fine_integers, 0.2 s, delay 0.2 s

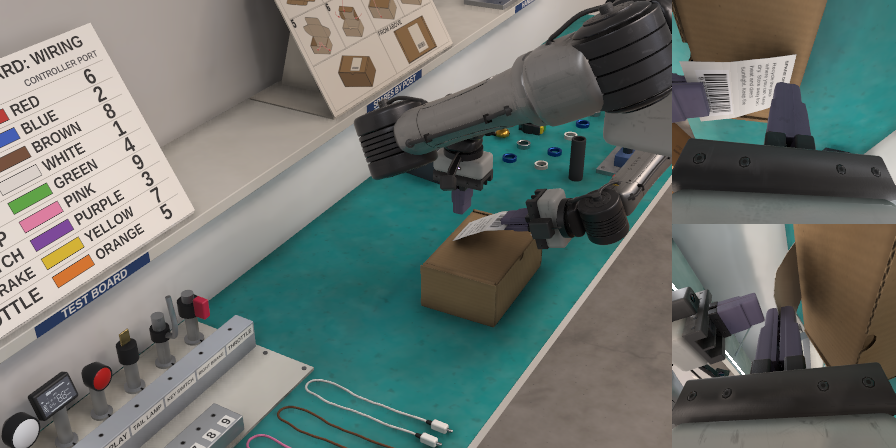R 326 -133 948, 95 2 -30, -30 -2 -95, 0. L 413 -107 972, 0 0 -100, 100 3 0, 0. Base. Camera -262 1238 1816, 50 -70 -51, -83 -56 -5
32593,-13277,94784,-14499,14018,-10429,36,41251,-10658,97155,-21891,-22529,-27,0,0,0,0

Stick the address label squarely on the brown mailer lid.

32067,-13216,91969,-14071,13651,-10701,0,41433,-12703,93143,-21893,-22526,-29,32,2,12,0
